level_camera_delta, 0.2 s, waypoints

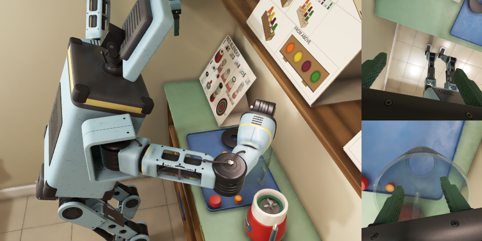R 273 952 906, 0 100 0, 84 0 55, 60. L -44 637 1331, 0 100 0, 28 0 -96, 110. Base. Camera 1889, -1 65 76, 100 1 0

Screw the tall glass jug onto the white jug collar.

R500512500499500500535 L500500500500500500500 B500500500
